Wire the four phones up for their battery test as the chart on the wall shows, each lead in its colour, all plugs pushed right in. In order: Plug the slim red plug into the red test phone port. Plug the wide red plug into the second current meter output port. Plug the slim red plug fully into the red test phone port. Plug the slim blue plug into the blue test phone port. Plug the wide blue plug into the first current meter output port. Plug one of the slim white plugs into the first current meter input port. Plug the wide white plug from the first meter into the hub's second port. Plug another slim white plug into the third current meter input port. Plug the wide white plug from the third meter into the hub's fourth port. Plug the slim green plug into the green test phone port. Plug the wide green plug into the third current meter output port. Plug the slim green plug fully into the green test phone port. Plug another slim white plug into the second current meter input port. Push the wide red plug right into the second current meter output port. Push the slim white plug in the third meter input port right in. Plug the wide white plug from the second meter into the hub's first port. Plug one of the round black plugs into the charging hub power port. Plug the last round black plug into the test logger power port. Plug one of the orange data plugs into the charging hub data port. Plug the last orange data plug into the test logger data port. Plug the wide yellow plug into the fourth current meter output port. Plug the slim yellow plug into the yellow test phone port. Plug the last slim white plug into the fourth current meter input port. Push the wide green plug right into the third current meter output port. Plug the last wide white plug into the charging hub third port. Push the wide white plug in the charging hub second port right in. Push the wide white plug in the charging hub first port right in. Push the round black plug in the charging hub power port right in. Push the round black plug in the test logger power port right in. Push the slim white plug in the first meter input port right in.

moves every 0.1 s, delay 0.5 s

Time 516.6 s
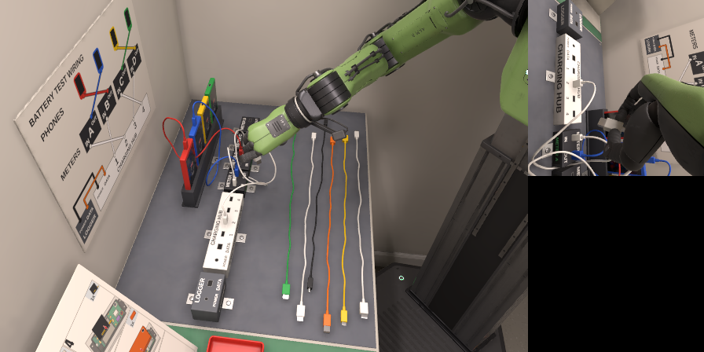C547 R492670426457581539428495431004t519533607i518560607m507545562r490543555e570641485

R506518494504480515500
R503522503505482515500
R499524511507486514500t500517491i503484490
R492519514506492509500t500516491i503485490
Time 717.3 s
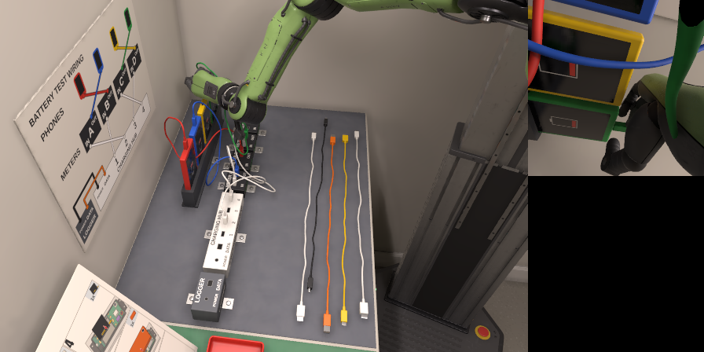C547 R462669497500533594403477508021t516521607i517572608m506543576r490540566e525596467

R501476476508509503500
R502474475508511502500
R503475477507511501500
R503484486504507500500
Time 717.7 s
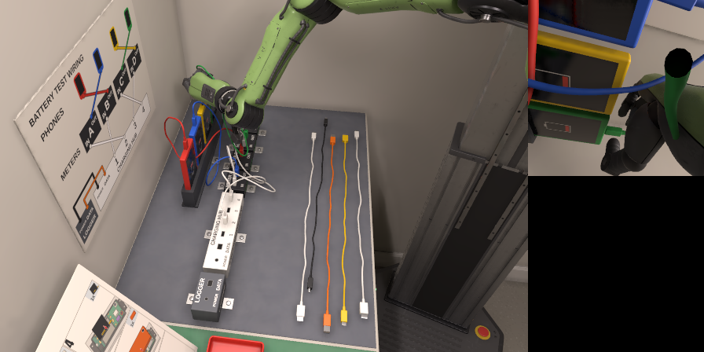C547 R462666492503530595403476510022t516521607i517572608m506544576r490540566e524597466

R502494496502503500500
hold
hold
hold
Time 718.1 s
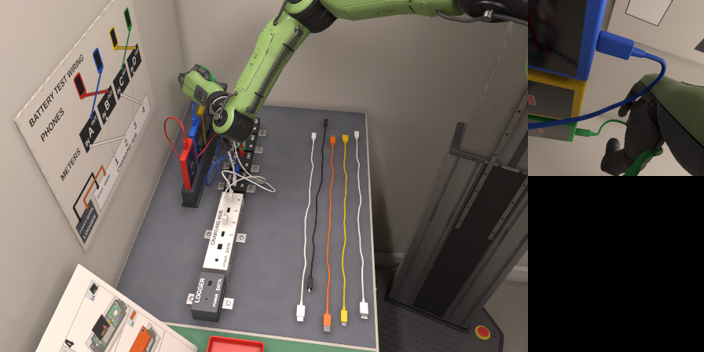C547 R463655481515520597406471521022t516521607i517572608m506544574r490540566e521599461

R500500500
R500498496500503502500t499492503i498508503
R499494490498507505500t499491505i498509505
R498491483497507506500
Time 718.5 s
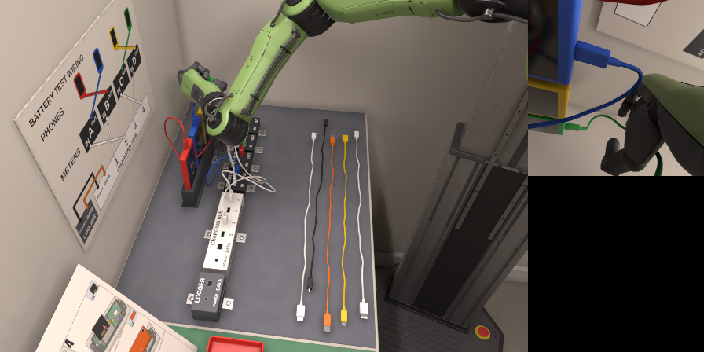C547 R464653479520518596407471524022t516521607i517572608m506544574r490540566e520600459

R497489478498501504500
R497488475499493501500i500501500
R497489474500487499500
R498491472499485499500
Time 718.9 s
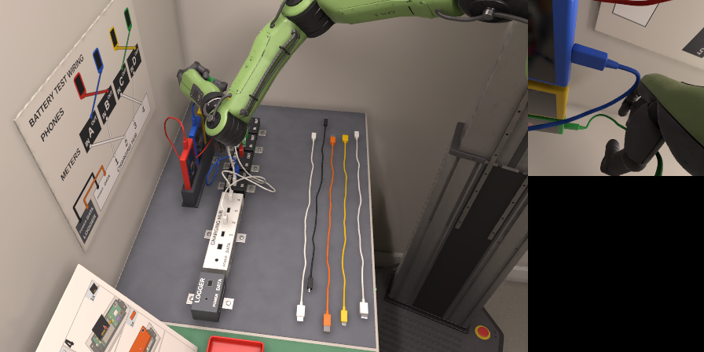C547 R464652478522519596409469527027t516518608i516576610m506544574r490540566e520600459

R498493471496487501500
R498496477496492501500
R498498489
R499500498500499500500
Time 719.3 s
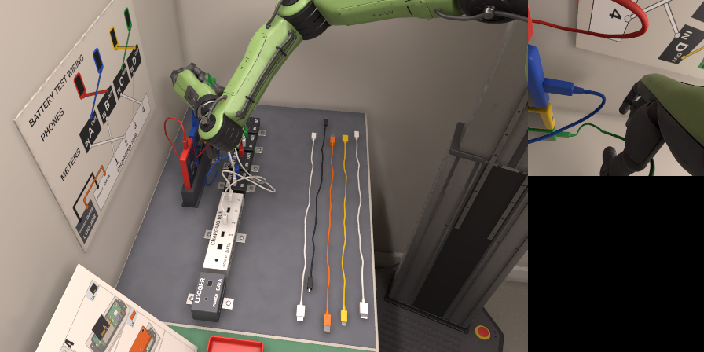C547 R462648469519523596409466526035t515512612i515581613m506544574r490540566e518600456

R500500501
hold
hold
R504499496502496497500t500502497i501498496
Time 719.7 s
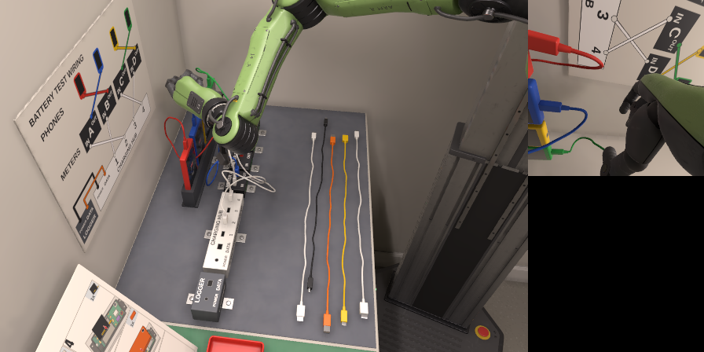C547 R460646458503527596407467512035t515512612i515582612m506544574r490540566e516594456

R509499492505491493500t502511495i502489495
R522508485505488486500t502512495i502488496
R535519479502488479500i501490498
R543526474499489476500t501509499i501495500
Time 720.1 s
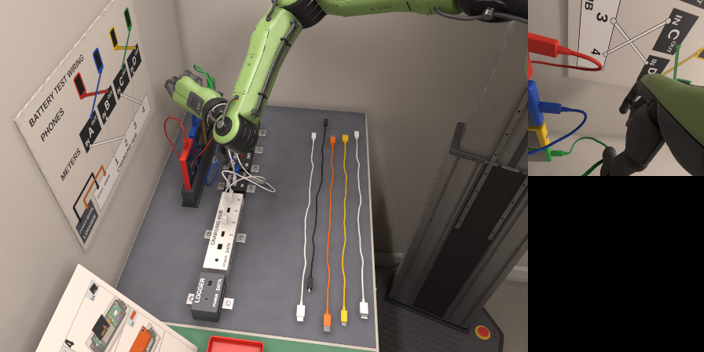C547 R460645458502526596406466511035t515512612i515582612m506544574r490540566e515594456

R545528470496491475500i501495500
R545528465493493476500t500505500i500495500
R544527461491493477500t499495499i500496499
R542523457491492478500t500503497i502490496m500500498r500500498
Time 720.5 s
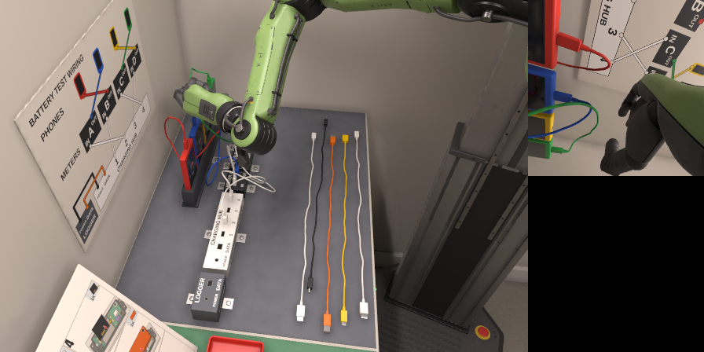C547 R466648454493522597402481497020t517522607i517571608m506544574r490540566e515591458

R540519453491491478500t500501500i500499500m500500501r500500501
R537515449490489479500t501502501m500500501r500500501
R534511446490487481500t500499501i499501501m500500501r500500501
R531506444490485482500t500500501i499501501
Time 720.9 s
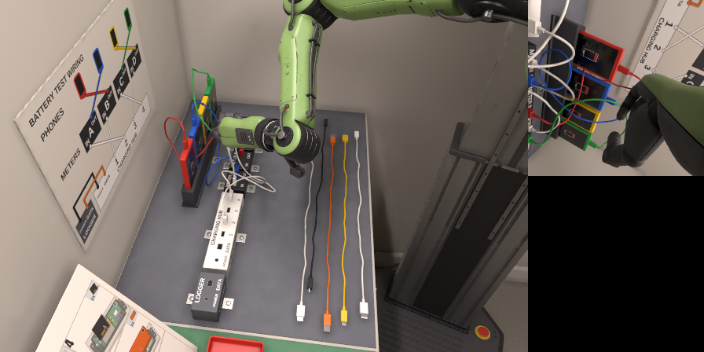C547 R485659440489532594403515483010t517530607i517565608m506543574r490540566e521599461

R528502443491482483500t500501500i500501500
R525498443493479484500
R521495445495477486500i500501500
R515493452498475488500
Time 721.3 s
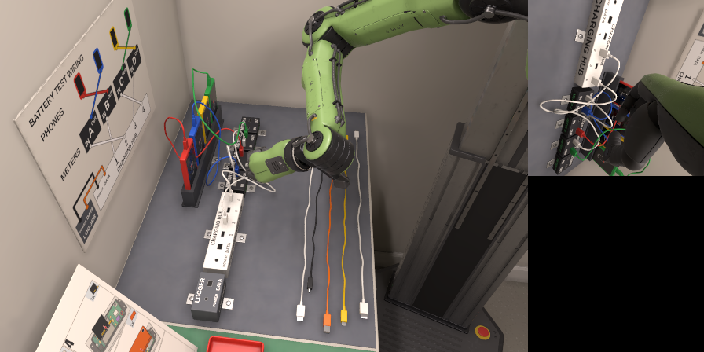C547 R501667420488548587416541465008t518530606i518563607m506543574r490540566e531615459

R510493461502474490500
R503496472507474492500
R497499484511474493500
R491504497515476495500
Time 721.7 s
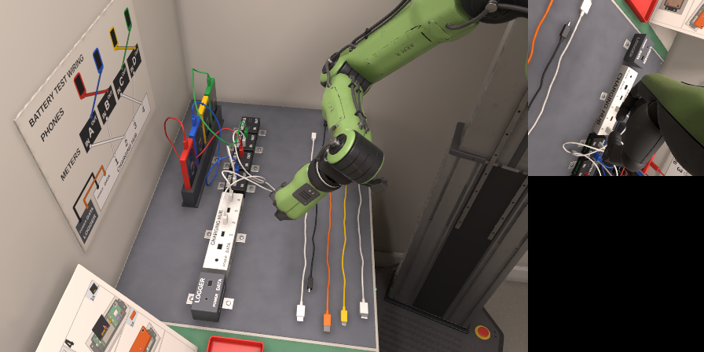C547 R512667396479562575441554439008t517530606i518564607m506543574r490540566e541632448

R486507507517478496500
R482509518520481496500
R480509525522483496500
R483507523518488497500
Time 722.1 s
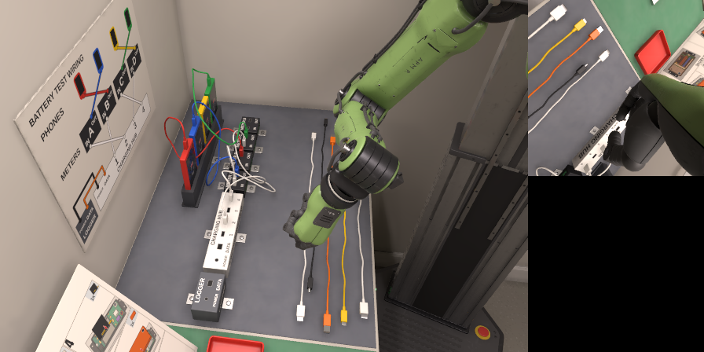C547 R514665380460562567476564427008t518530606i518564608m506543574r490540566e548641433

R488504517512492498500
R494502510506496499500
hold
hold
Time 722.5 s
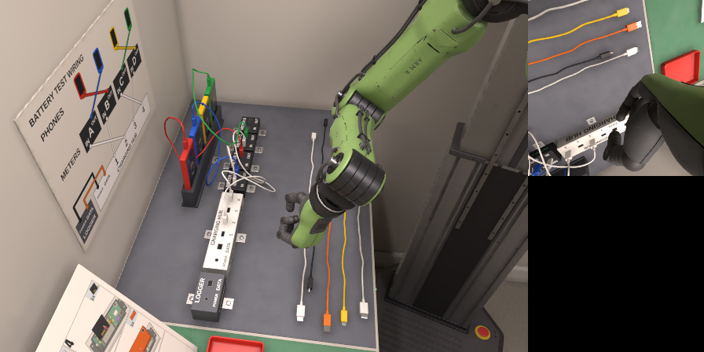C547 R507668385443547567502582443008t518530606i518564608m506543574r490540566e547641432

hold
R500497499
R500491500e500492500
R500483500e500482500
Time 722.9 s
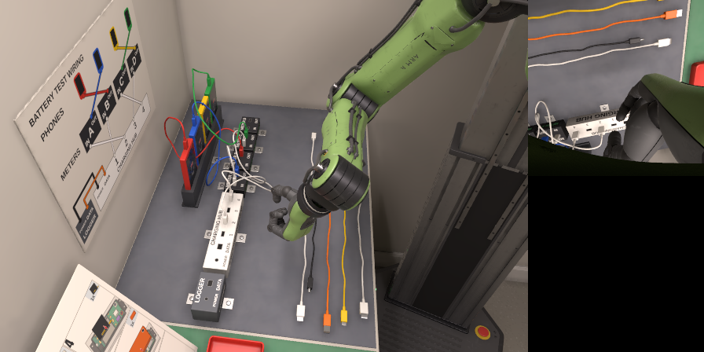C547 R502669391437538568509590458008t518530606i518564608m506543574r490540566e544638435

R500477500e500477500
R501474500e499477500
R500475500e499477500
R500481500e501478501
R500489501e501486501
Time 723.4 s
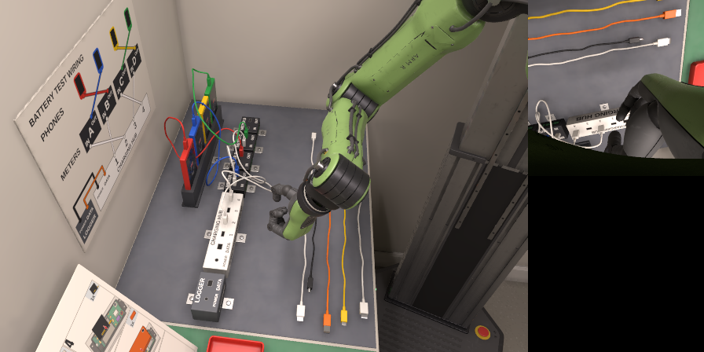C547 R502667391437538568509590457008t518530606i518564608m506543574r490540566e544637435

R500496501
hold
hold
hold
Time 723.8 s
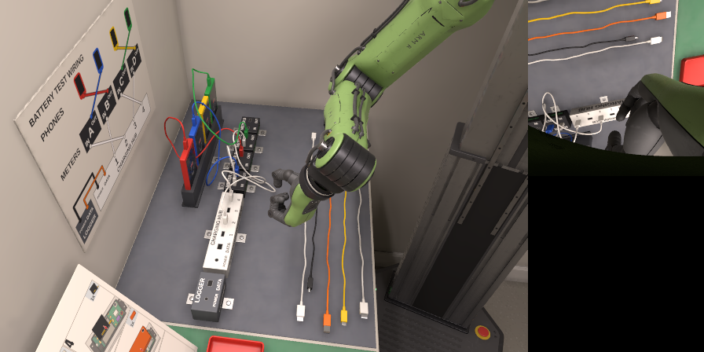C547 R502657391437538568509590457008t518530606i518564608m506543574r490540566e544627435

hold
B500500498
B500500491
B501500480
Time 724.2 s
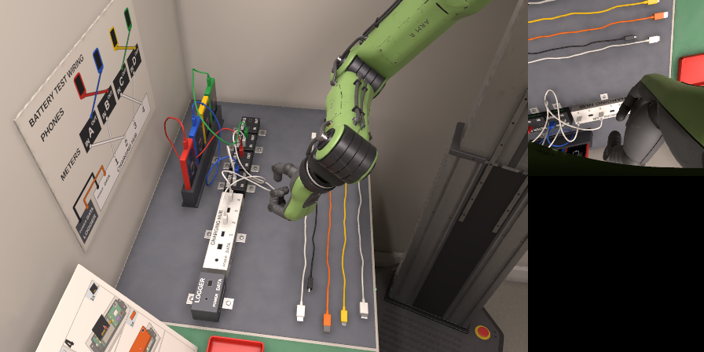C547 R502654391437539568509590457008t518530606i518564608m506543574r490540566e544623435

B502500468
R500500501 B502500457
B502500447
B502500439
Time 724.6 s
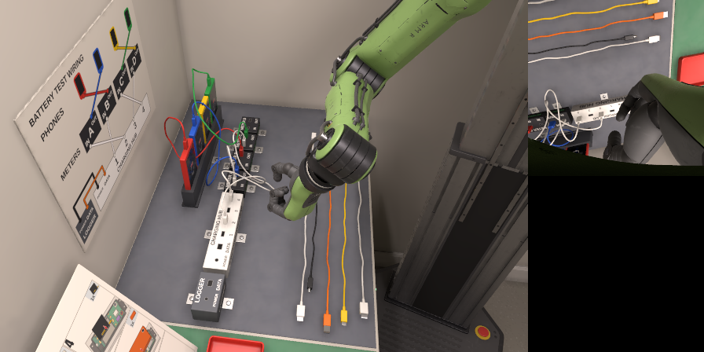C547 R502654392438539568509590457008t518530606i518564608m506543574r490540566e544623435

B503500433
B503500428
R500500500500501500500 B504500423
B504500419
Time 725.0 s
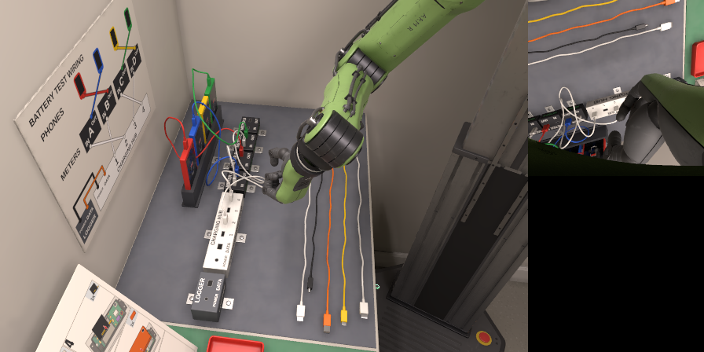C547 R501654404445538574505590457008t518530606i518564608m506543574r490540566e546623442

R501500501500500500500 B504500417
B504500418
B504500421
R500499499 B504500424
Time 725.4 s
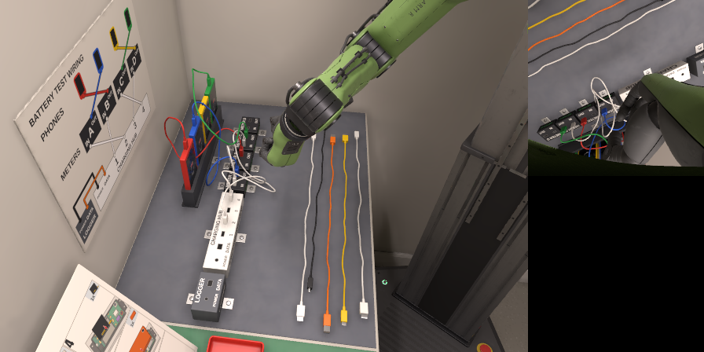C547 R502654429461538584496590457008t518530606i518564608m506543574r490540566e554623456

B504500428
B504500434
B503500442
B503500451
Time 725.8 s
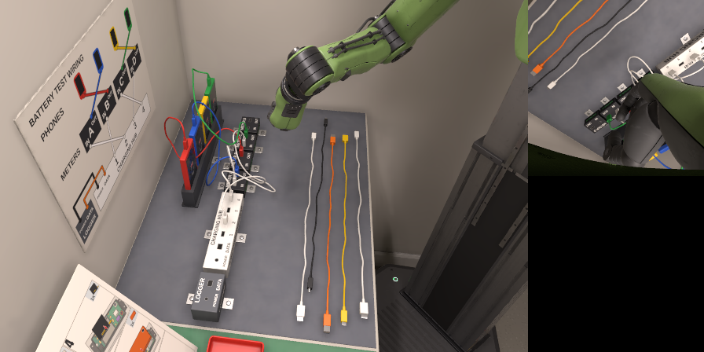C547 R510654458482538591485590459008t518530606i518564608m506543574r490540566e567623472

B502500461
B502500472
R499500499 B501501483
hold
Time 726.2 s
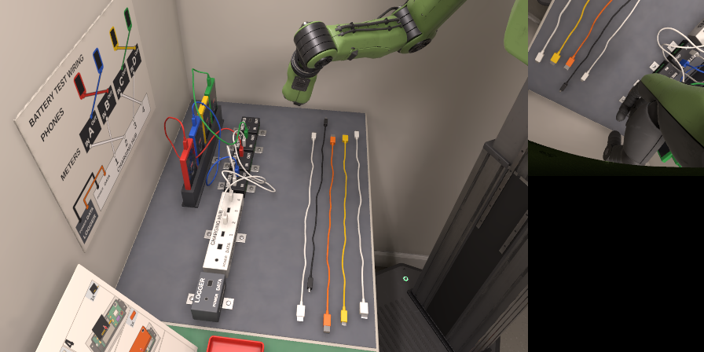C547 R521654480501538592477590463008t518530606i518564608m506543574r490540566e580623482

R499499499
hold
hold
R500500500
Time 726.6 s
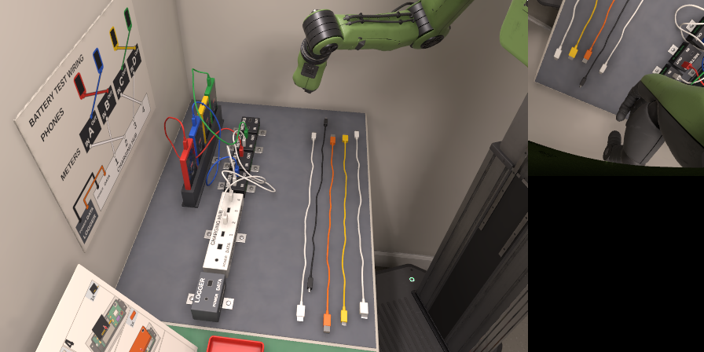C547 R529654490511539592473590465008t518530606i518564608m506543574r490540566e589623487

hold
hold
R499504497499496496500 B500500500
R497508494498490492500
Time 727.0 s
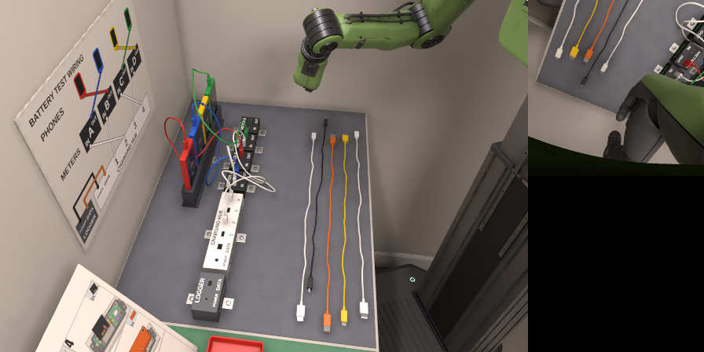C547 R529654490512539592473590465008t518530606i518564608m506543574r490540566e590623487

R495512491497485488500
R495516490496482484500
R495518491496480482500
R496518492496479482500
R497519493496479482500
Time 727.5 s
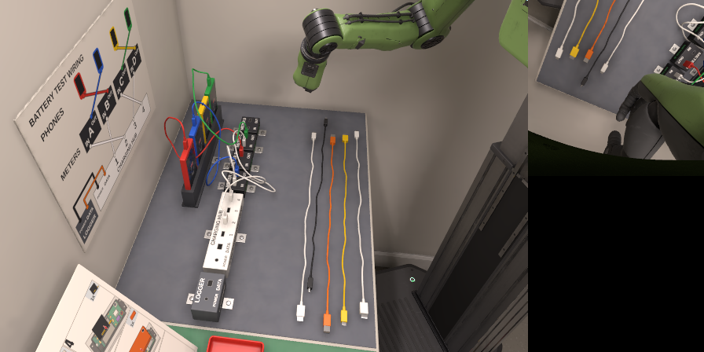C547 R529655490510539592476590464008t518530606i518564608m506543574r490540566e590624486

R497519495496480482500
R499520496496480481500
R500520497496480481500
R501521498495481481500
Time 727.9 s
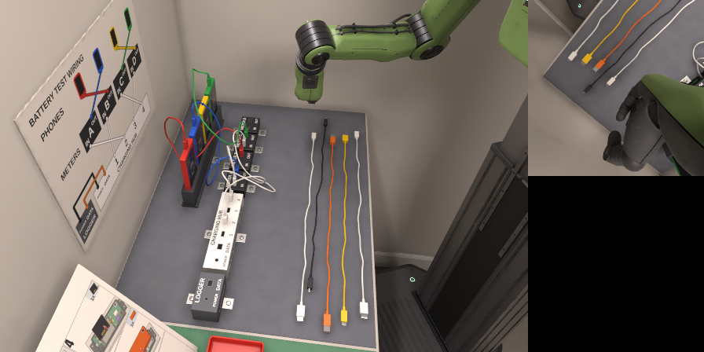C547 R526661486496543590506590457008t518530606i518564608m506543574r490540566e588627480

R502522499495481481500
R503523499494482481500
R504524500493482480500
R505525501493483479500
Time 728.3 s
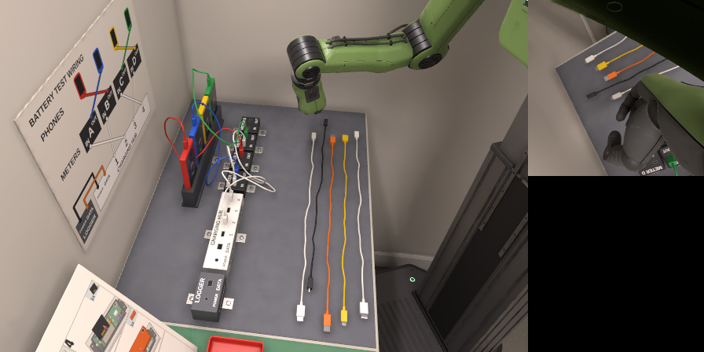C547 R525670484482551584543581460008t518530606i518564608m506543574r490540566e587629474

R507525501492484479500
R508527501491486478500
R510528502491488478500
R510526502492492479500
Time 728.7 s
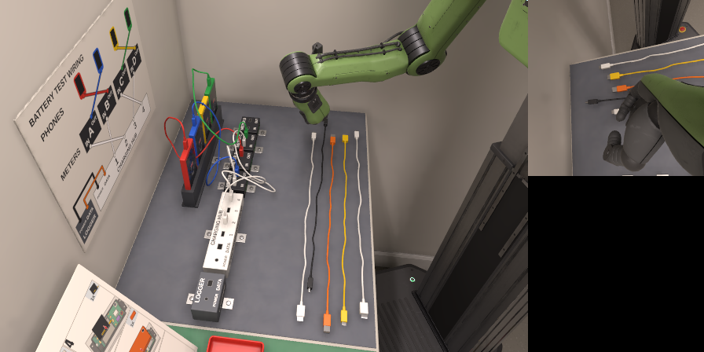C547 R525680483477563574573561470008t518530606i518564608m506543574r490540566e584631470

R510524500493496480500
R507517498495499486500
R504509497497500492500
R502503498499501496500
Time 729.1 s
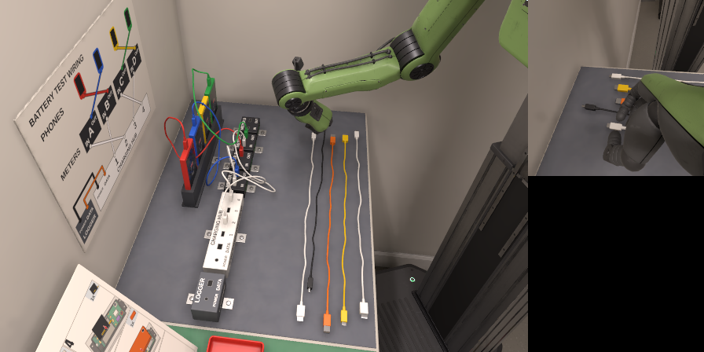C547 R529691484483578560594532485008t518530606i518564608m506543574r490540566e579631467

hold
R500500500
hold
hold
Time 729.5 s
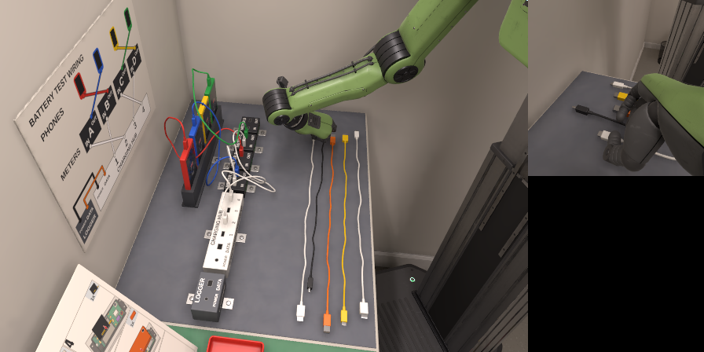C547 R533702484502586551599503490008t518530606i518564608m506543574r490540566e570630462

R500502501
R499504502
R499505503
R499505503
R499505502500501500500
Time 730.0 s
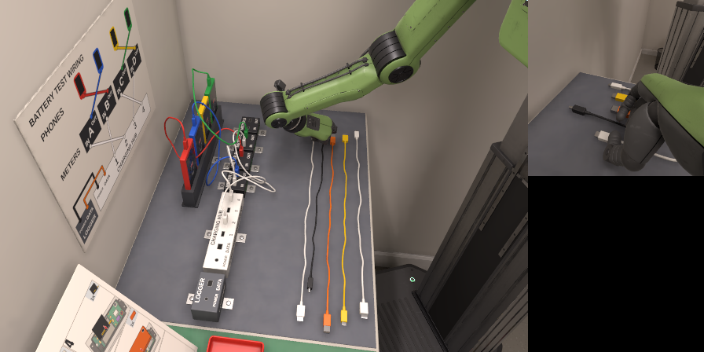C547 R534703483506586550599500490008t518530606i518564608m506543574r490540566e568629461

R499505502
R499505501
R499506500
R500506499499500500500
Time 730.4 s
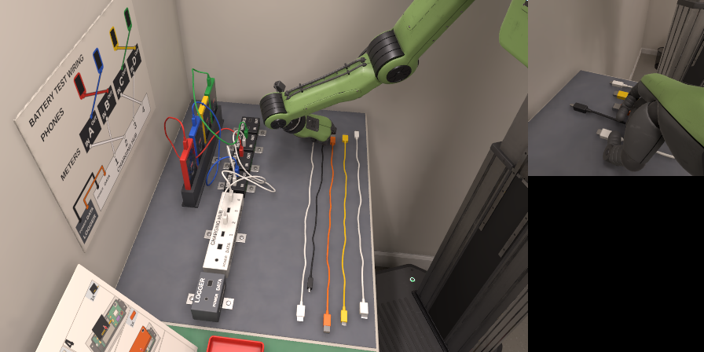C547 R534704484506587550599500489008t518530606i518564608m506543574r490540566e567629461

R500506499
R500505500
R500505500500501500500
R500505500
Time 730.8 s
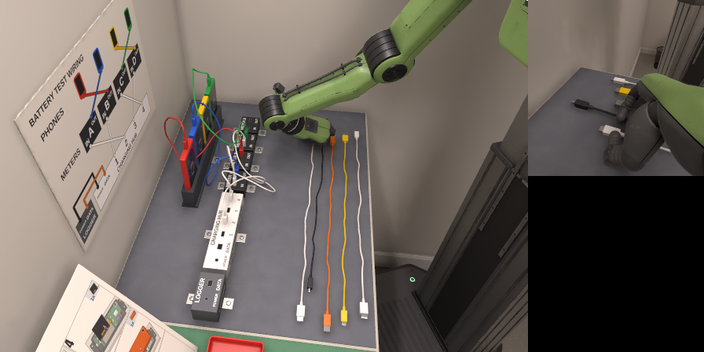C547 R533706485506587550599500488008t518530606i518564608m506543574r490540566e564628460

R499504499
R500500500
hold
hold
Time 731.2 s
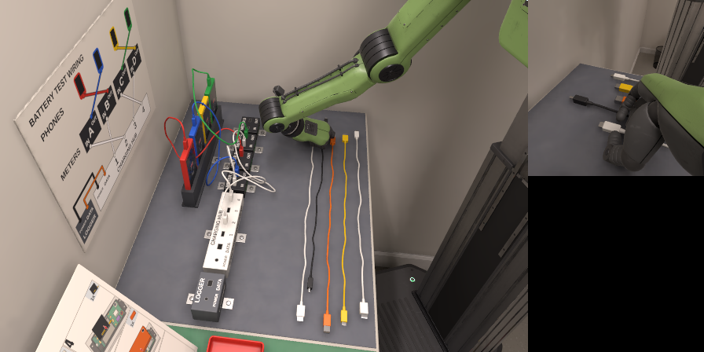C547 R534709485506587549599499488008t518530606i518564608m506543574r490540566e562627459

hold
R500500500
hold
Rt499504500i500496500
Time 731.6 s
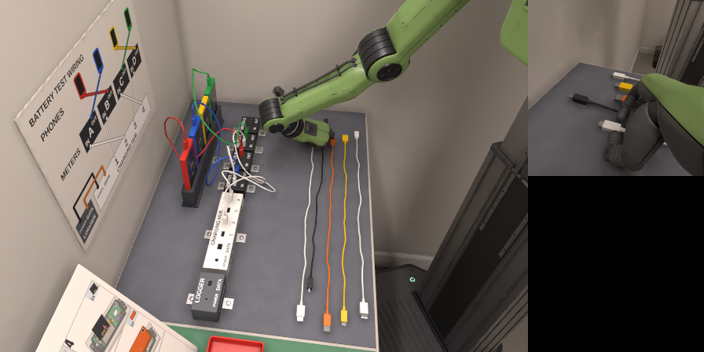C547 R533709485507587549599499488008t518530606i518564608m506543574r490540566e561626459

Ri500495500
R500500500500500500500t500504500
Rt500503500i501495500
Ri501495500
Rt500501500i501494499
Rt500501499i500496498r500500499
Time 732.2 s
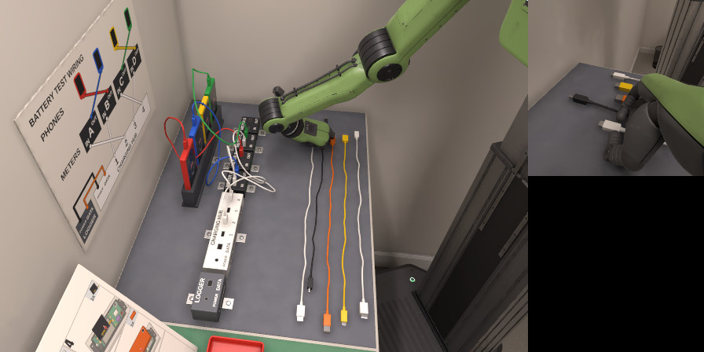C547 R533709485507587549599499487007t518531606i518564608m506543574r490540566e561627459

Rt501505497i501493496m500500497r500500497
Rt501508495i502490494
Rt501508496i502491495m500500497r500500497
Rm500500497r500500497
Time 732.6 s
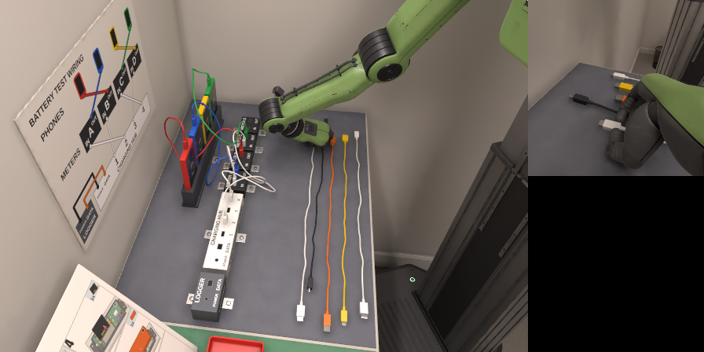C547 R533709485507587549599499488002t518535607i518560609m506543574r490540566e561627459

Rm500500497
Ri501491495m500500497r500500497
Rm500500497
Rm500500497r500501497
